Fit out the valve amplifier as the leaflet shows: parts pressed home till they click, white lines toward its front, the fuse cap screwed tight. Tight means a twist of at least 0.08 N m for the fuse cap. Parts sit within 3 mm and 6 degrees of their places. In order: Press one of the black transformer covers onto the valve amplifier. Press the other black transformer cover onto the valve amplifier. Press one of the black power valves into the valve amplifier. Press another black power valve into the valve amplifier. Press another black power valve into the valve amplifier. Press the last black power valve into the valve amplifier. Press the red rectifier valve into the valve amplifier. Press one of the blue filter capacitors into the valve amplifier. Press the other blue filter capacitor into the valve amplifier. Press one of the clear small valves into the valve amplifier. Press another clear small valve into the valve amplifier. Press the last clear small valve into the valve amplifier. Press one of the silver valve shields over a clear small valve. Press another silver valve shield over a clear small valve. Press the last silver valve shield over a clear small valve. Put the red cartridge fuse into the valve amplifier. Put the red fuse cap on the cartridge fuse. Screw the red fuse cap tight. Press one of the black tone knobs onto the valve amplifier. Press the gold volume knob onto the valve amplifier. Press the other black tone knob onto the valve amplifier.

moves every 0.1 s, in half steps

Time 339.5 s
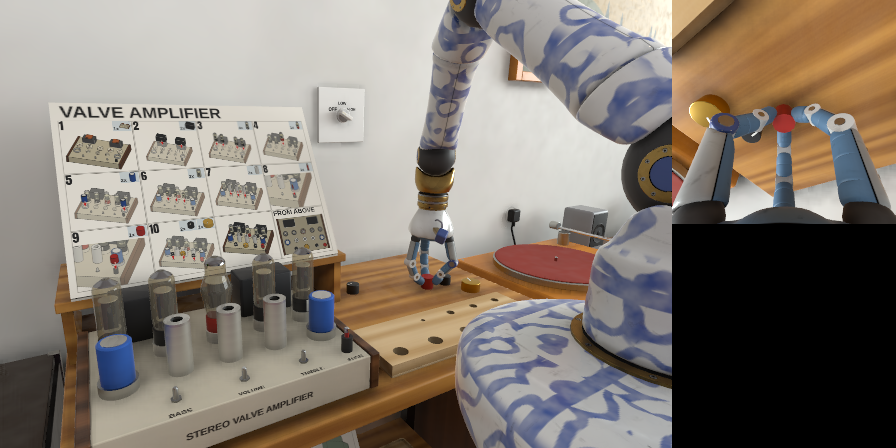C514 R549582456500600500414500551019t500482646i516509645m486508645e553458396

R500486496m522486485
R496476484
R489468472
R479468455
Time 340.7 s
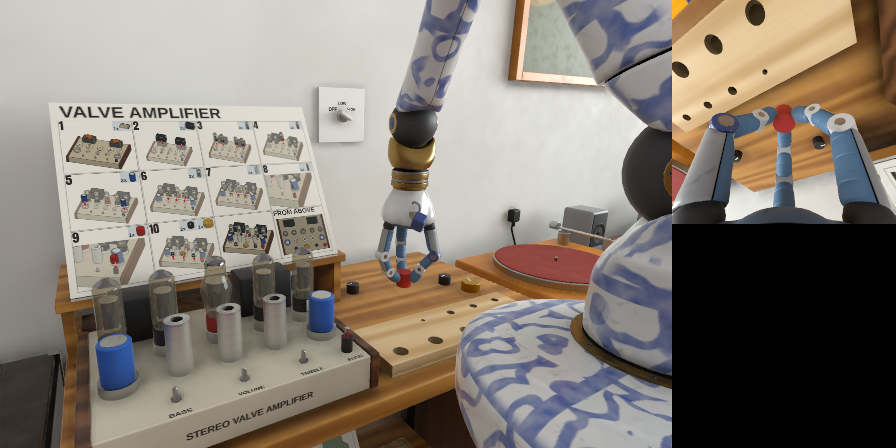C514 R530565418500600501413500549019t500483645i516509645m486509645e550437365

R452474410498498501500
R454474409e483494459
R455474408
R454474409499498498500i477486485m521485486
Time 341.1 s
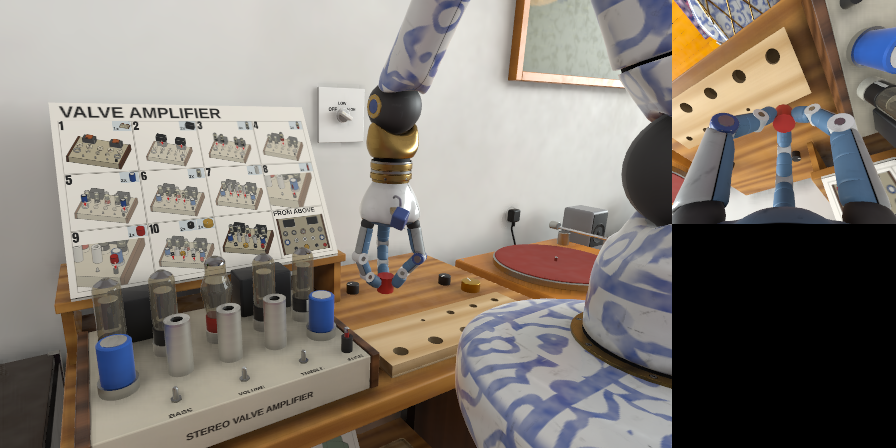C514 R519559398500600501413499548019t500482645i516509645m486509645e552432351

R454474409
R454476411498498501500
R457478416
R466488429
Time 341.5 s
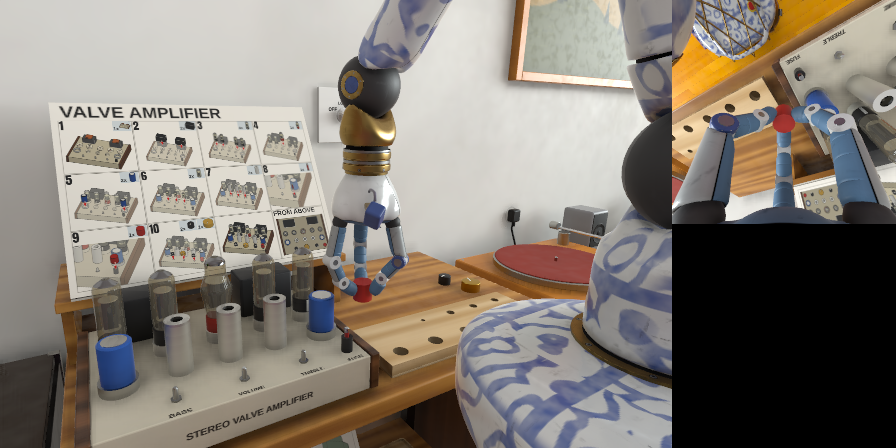C514 R509554379500600500412500547019t500482646i516509645m486508645e556430342

R474504448
R484516466
R492520482
R501518493
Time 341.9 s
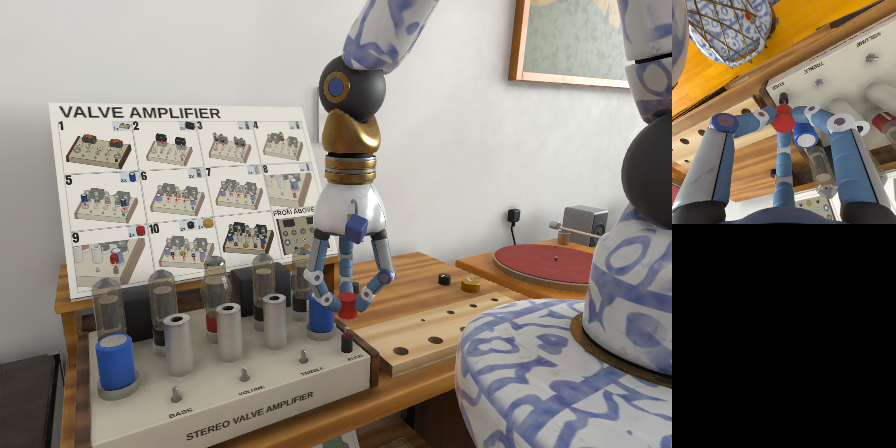C514 R505556372500600500412500547019t500482646i516509645m486508645e554431340

R503512497
R501506497i478485485
hold
R503502497
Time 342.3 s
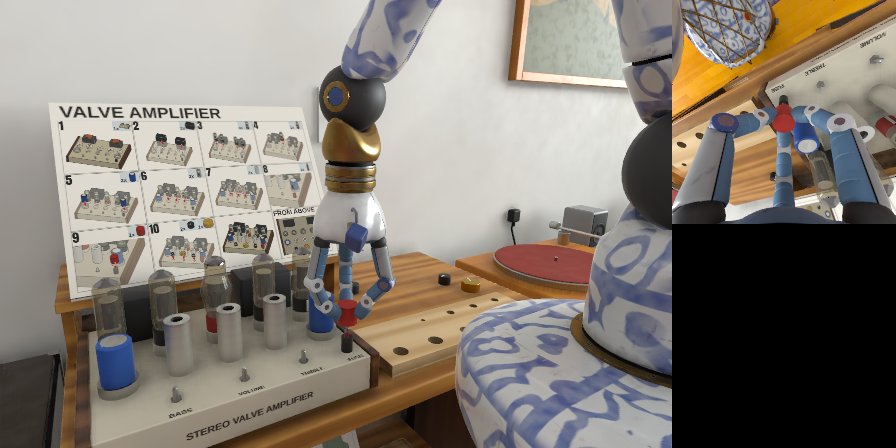C514 R505558372500600500412500547019t500482646i516509645m486508645e552431341

hold
hold
hold
R500502496498500501500
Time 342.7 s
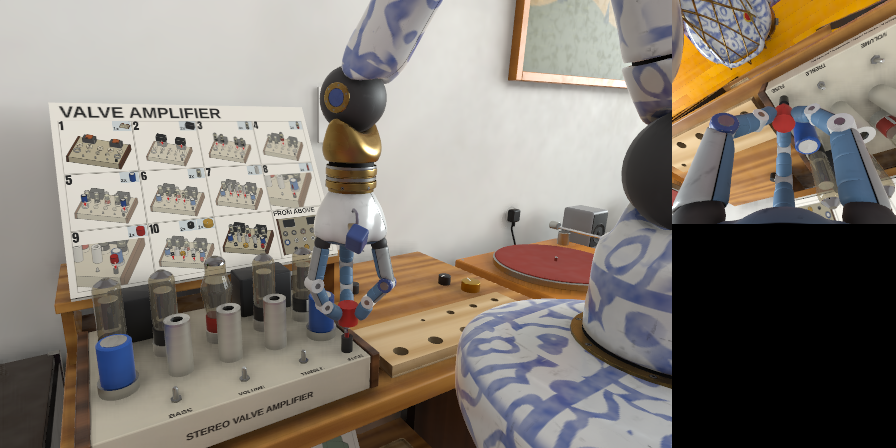C514 R505558372500600500412500547019t500482646i516509645m486508645e552431341

R502506495496500502500
R503508497496500502500
R503508497
R500510496
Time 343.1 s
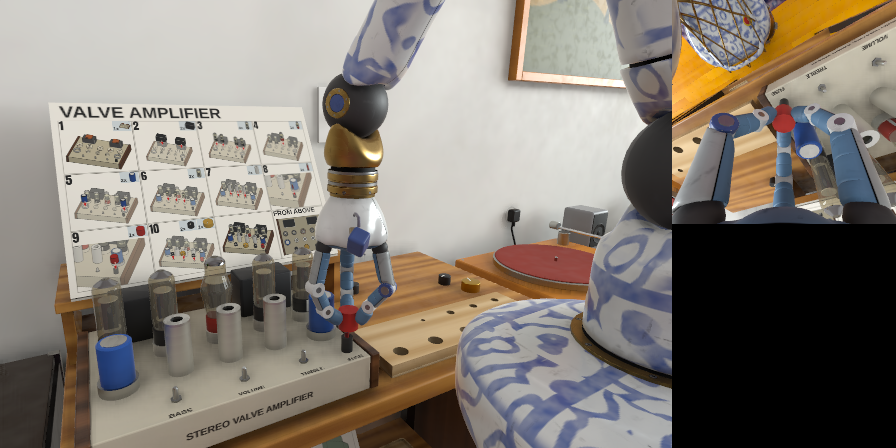C514 R505560372499600497412501547019t500482646i516509645m486508645e551432342

R500512496
R501518497
R503522497
R501514497
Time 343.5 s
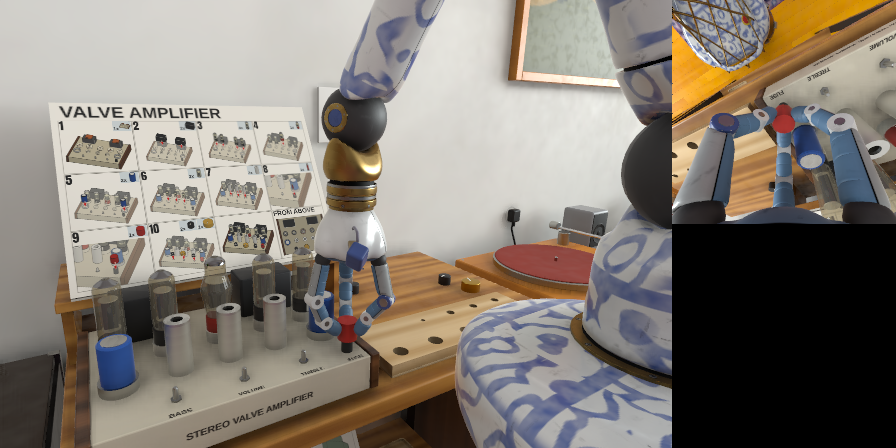C514 R505564372499600497412500547019t500483645i516509645m486508645e548433343

hold
hold
R503504497499526498500
R503504497499550498500
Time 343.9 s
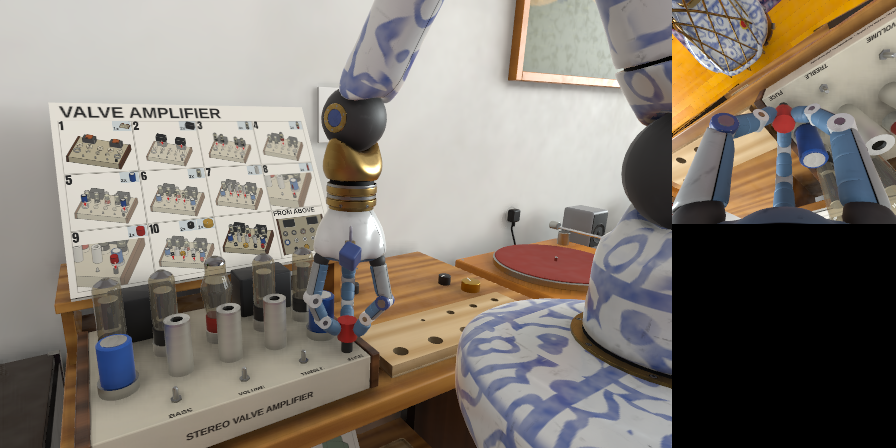C514 R505564372499600497419501558019t500483645i516508645m486508645e547433343

R502504495499560498500t500520489m520485487
R502504495501562497500
R502504495501560497500
R502504495499556498500t500515492i483489490m515488491
